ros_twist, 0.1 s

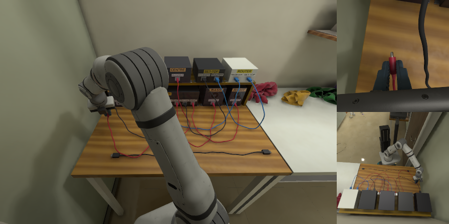R 637 219 866, 37 -4 -93, -11 -99 0, 11. Base. Head -21 41. Camera 2 120 1359, 70 -27 -66, -36 -93 0

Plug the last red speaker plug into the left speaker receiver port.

twist: {linear: {x: 0.201, y: -0.085, z: -0.040}, angular: {x: -0.02, y: -0.04, z: -0.41}}
gripper: {position: 0.000}
cmd_vel: {linear: {x: 0.000, y: 0.000}, angular: {z: 0.00}}
head: {pan: 0.00, tilt: 0.00}
